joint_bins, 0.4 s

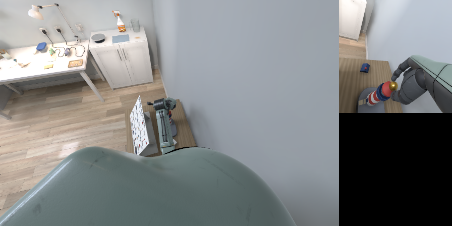R joints -45 10 99 -22 -79 36, 513 351 1005, 0 0 -100, 99 14 0, 13, tips 10 34 149, 29 79 150, 9 54 83, -13 50 74. Torso joints 838. Base. Head 35 58. Camera 87 40 1803, 44 30 -85, 57 -82 0

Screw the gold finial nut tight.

128 128 128 128 128 128 0 133 140 128 125 115 126 128 128 128 128 128 128 128 128 128 128 128 128
